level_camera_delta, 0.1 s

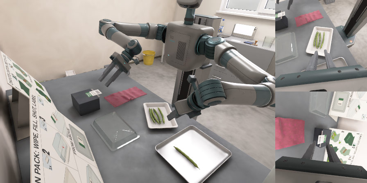R -165 443 836, -62 64 -46, -52 -77 -38, 45. L 180 476 596, -25 81 53, 91 0 42, 28. Base. Camera 567, 2 51 86, 100 -4 0

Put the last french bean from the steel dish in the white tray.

R500500500 L517501431499484499500 B500500500
